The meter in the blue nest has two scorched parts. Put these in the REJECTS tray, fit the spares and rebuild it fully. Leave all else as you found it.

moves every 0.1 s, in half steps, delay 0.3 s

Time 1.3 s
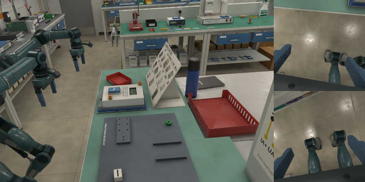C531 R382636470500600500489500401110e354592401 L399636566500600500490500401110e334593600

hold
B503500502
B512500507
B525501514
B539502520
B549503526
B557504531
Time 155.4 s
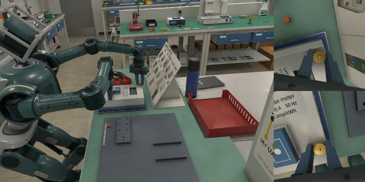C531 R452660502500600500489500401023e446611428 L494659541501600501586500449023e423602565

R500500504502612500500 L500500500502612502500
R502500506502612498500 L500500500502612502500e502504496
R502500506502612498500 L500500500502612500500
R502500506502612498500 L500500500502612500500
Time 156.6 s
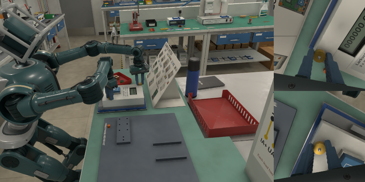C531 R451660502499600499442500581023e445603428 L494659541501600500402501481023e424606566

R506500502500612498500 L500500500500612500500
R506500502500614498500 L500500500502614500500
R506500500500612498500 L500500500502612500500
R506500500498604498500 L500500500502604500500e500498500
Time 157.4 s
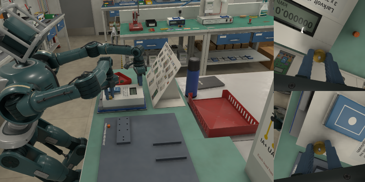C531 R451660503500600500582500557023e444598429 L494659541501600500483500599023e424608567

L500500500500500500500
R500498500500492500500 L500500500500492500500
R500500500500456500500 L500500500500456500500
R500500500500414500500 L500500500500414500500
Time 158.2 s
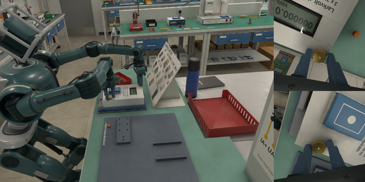C531 R452660503501600500571499571031e444599428 L494659541501600501465500594031e424607567

R500500500500388500500 L500500500500388500500
R500500500500388500500e502508500 L500500500498386500500e498492500
R500500500500388500500 L500500500498388500500
R500500500500388498500 L500500500500388500500
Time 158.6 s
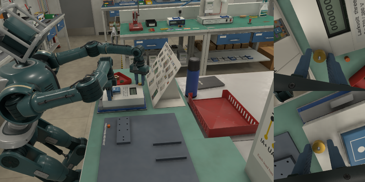C531 R452660503500600500498500600031e445602428 L494659541500600501408500540031e424607566

R500500500500388500500 L500500500500390500500
R500500500500388500500 L500500500500390500500e496494500
R500500500500388500500 L500500500498388500500
R500500500500388500500 L500500500498386500500e498490498
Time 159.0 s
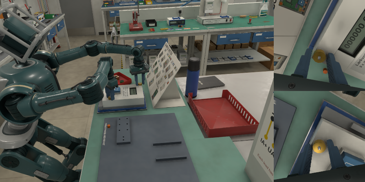C531 R452660503501600500426500568031e445605428 L494659541501600500408501461031e424606566

R500500500500388500500 L500500500500388500500
R500500500500388500500 L500498500500388500500
R500500500500388500500 L500500500500388500500
R500500502500388500500 L500500502498386498500e498488502
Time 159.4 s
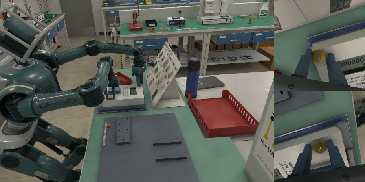C531 R452660503500600500400500494031e446607428 L494659541500600500464500407031e423605566

R500500500500390500500 L500502500498390498500
R500500500500388500500e500500500 L500500500498388500500
R500500500500388500500 L500500500498388500500
R500500500500386500500 L500498500500388500500
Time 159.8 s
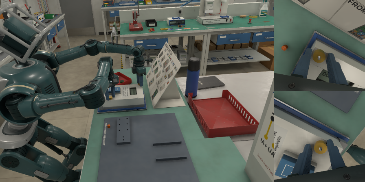C531 R452660503500600500435500424031e446610428 L494659541501600501543500410031e423603565

R498502500500388500500 L500498500500388500500e498490494
R500500500500388500500 L500500500498388500500
R500500500500388500500 L500500500498388500500
R500500500500396500500 L500500502500396500500e498494496
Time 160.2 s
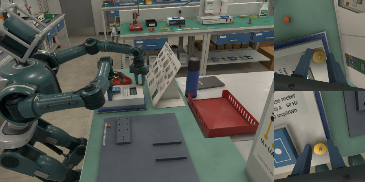C531 R452660503500600500510500401031e446610428 L494659541501600501595499468031e423602565

R500500500500434500500 L500500500500432500500
R500500500500474500500
hold
R500500500500500500469 L500500500500500500469
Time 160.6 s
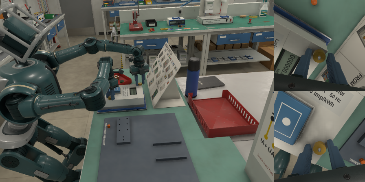C531 R452660503500600500578500437031e447612428 L494659542500600501589500545031e423601564

L500500500
hold
hold
hold
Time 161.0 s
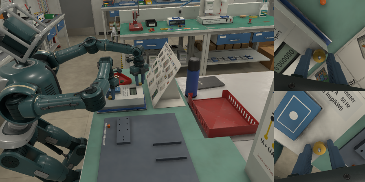C531 R452660503500600500585500447030e447613428 L494659541501600500584499555029e423600564

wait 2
R502500500500546500500 L500500500500546500500
R502500500500590500500 L500500500502590500500e500504502
R500500500500610500500 L500500500502612500500
R500500500500612500500 L500500500502612500500
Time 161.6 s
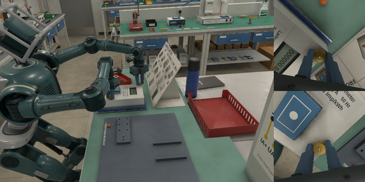C531 R452660503500600500585500447023e447613428 L494659541501600500584499555023e423600564

R500500500500612500500 L500500500500612500500e500504504
R500500502500612500500 L500500500500612500500
R500500502500612500500 L500500500502612500500
R500500502500612500500e498484502 L500500500502612500500
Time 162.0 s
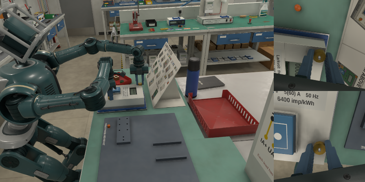C531 R452660502500600500530500404023e446612428 L494659541501600501599499487023e423602565

R500500504500612500500 L500500500502612500500e502504500
R500500504500612500500 L500500500502612502500
R500500504500612500500 L500500500502612502500
R500500504500612500500 L500500500502612500500e500500500
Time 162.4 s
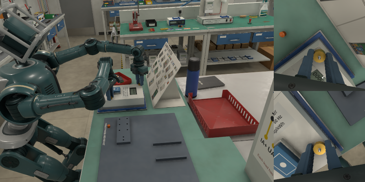C531 R452660502501600500451501413023e446610428 L494659541501600501559500419023e423603566

R502500506502612500500 L500500500502610500500
R502500506502612500500 L500500500502612500500
R504500506502612500500 L500500500502612500500
R504500506502610498500 L500500500502612500500e500502500
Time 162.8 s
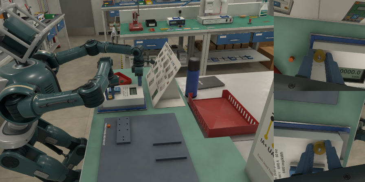C531 R452660502501600499403500475023e446607428 L494659541501600500483500401023e423604566

R504500506502612498500 L500500498502612500500
R506500504502612498500 L500500498502612500500
R506500504500614498500 L500500498502612500500e500502500
R506500504500612498500 L500500500502612500500
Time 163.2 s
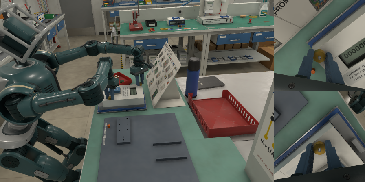C531 R451660502500600499414500552023e445605428 L494659541501600500417501444023e423605566

R506500504500614498500 L500500500502614500500
R506500502500614498500e494478504 L500500500500614500500e502500502
R506500502500612498500 L498500498500612500500
R506500502500612498500 L498500498502612500500
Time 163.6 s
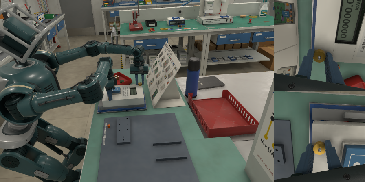C531 R451660502500600500478500598023e445603428 L494659541501600501402501520023e424606566

R506500500498612498500 L498500498502612502500
R506500500498606498500 L498500500502606502500
R506500500500570498500 L498502500500568502500e500498498
R504500500500528498510 L498502500500526500510
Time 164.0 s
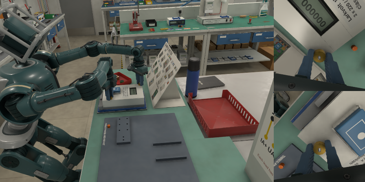C531 R451660503500600501555500584023e444599428 L494659541501600501447500585023e424607567

R504500498500504498508 L498502500500504500508
L500502500
hold
R500500500500492500500 L500500498500492502500
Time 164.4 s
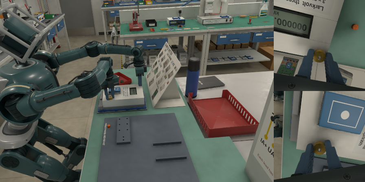C531 R451660503500600500589500546026e444597429 L494659541501600500495500600025e424607567

R500500500500456500500 L500500500500456500500
R500500500500414500500 L500500500500414500500
R500500500500392500500 L500500500500392500500
R500500500498388500500 L500500500498388500500e502494498
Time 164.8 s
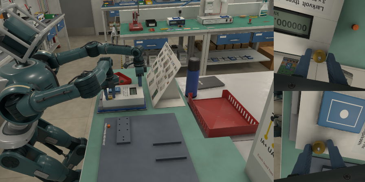C531 R452660503501600500588499548031e444597428 L494659541501600500493500600031e424607567

R500500500498390500500 L500500500498390500500
R500500502500388500500 L500498502500388500500
R500502500500388500500 L500500500500388500500e500492496
R502500500500388500500 L500500500500386500500
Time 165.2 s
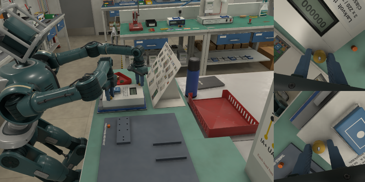C531 R452660502501600500537500593031e444601428 L494659541501600500431500573031e424607567

R500500500500388500500 L500500500498388500500
R500500500500388500500 L500500500498388500500
R500500500500388500500e502506498 L500500500500388500500e498496498
R500500500500388500500 L500500500500388500500
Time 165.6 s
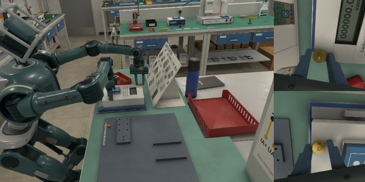C531 R452660503501600500459500591031e445604428 L494659541501600501400501500031e424606566

R500500500500388500500 L500500500500388500500e496492498
R500500500500388500500 L500500500498390500500
R500500500500388500500 L500498500498388500500
R500500500500388500500 L500500500498388500500e498492498
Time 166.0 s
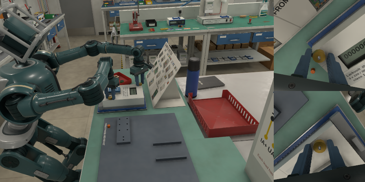C531 R452660503501600500406501533031e446606428 L494659541501600501431501428031e424605566

R500502500500388500500 L500502502500388500500
R500500500500388500500 L500500500500388500500
R500500500500388500500 L500500500500386500500e496492498
R500500500500388500500 L500500500498388500500
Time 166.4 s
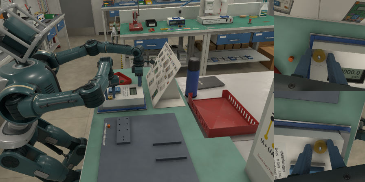C531 R452660503501600500411501455031e446608428 L494659541500600500504500400031e423604566

R500500500500388500500 L500498500498388498500
R500500500500388500500 L500500500500390498500e498492500
R500500500500388500500 L500500500500388500500
R500500500500388500500 L500500500498388500500
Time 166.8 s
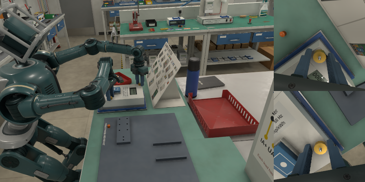C531 R452660503501600500471501404031e446611428 L494659541500600500575500434031e423603565

R500500500500388500500e500500502 L500500502498388500500e498490496
R500500500500394498500 L500500500498396500500
R500500500500432498500 L502498498500432500500
hold
